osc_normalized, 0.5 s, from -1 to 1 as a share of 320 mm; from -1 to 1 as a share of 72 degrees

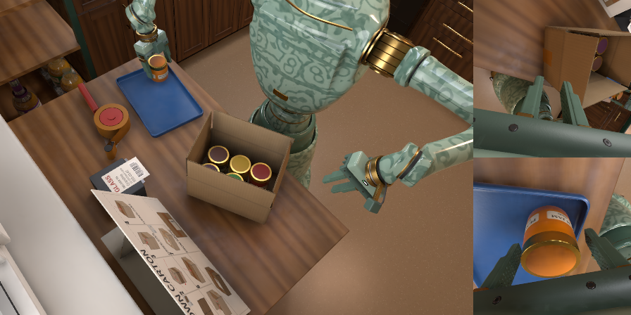R 307 -416 53, -1 25 -97, -100 -2 1, 88. L 445 307 249, 14 -51 -85, 7 -85 52, 25. Base. Camera 966 305 1054, -46 -24 -86, -59 80 9

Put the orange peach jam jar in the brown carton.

[-0.001, 0.000, 0.000, 0.000, 0.000, 0.000, 0.00, 0.000, 0.000, 0.000, 0.000, 0.000, 0.000, 0.54, 0.000, 0.000, 0.000]
